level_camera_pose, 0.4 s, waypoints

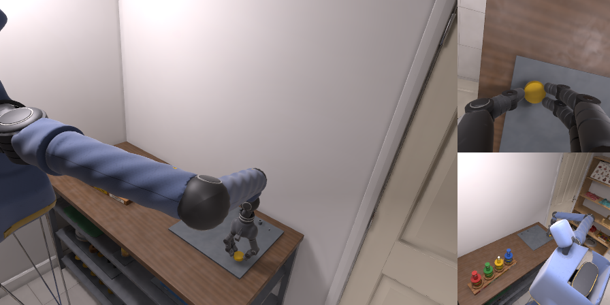R 136 891 897, -2 100 1, -88 -2 47, 34, tips 0 -28 176, 15 28 178, -15 27 178. Base. Camera 951, 4 44 90, 99 -10 0
R534723474498600501412498547034t500500500i500500500m500500500 B500500500

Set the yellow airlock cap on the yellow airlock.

R507708493498600501412498547019t500508498i500491498m500495499
